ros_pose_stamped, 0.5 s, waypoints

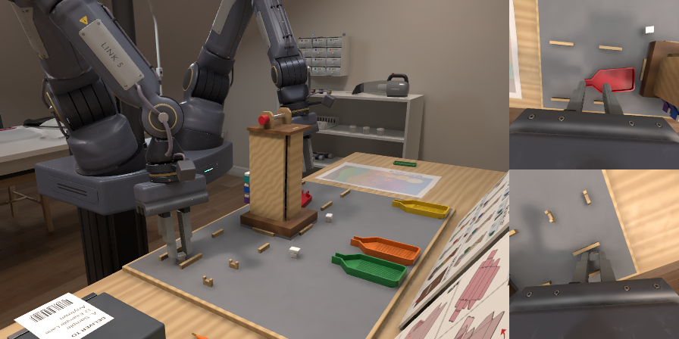R 392 -272 34, 15 -5 -99, -35 -94 -1, 16. L 422 130 91, 21 0 -98, -3 -100 0, 29. Base. Camera 853 -721 354, -54 80 -28, 83 56 -1
right_pose: {position: {x: 0.3920, y: -0.2720, z: 0.0340}, orientation: {x: 0.981, y: -0.178, z: 0.076, w: 0.011}}
right_gripper: {position: 0.0156}
left_pose: {position: {x: 0.4224, y: 0.1303, z: 0.0908}, orientation: {x: 0.994, y: -0.014, z: 0.104, w: 0.001}}
left_gripper: {position: 0.0286}
base: {forward: 0.0000, left: 0.0000, turn_left: 0.000}

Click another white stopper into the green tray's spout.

right_pose: {position: {x: 0.4434, y: -0.2398, z: 0.0683}, orientation: {x: 0.987, y: -0.141, z: 0.077, w: 0.008}}
right_gripper: {position: 0.0000}
left_pose: {position: {x: 0.4227, y: 0.1302, z: 0.0907}, orientation: {x: 0.994, y: -0.014, z: 0.104, w: 0.001}}
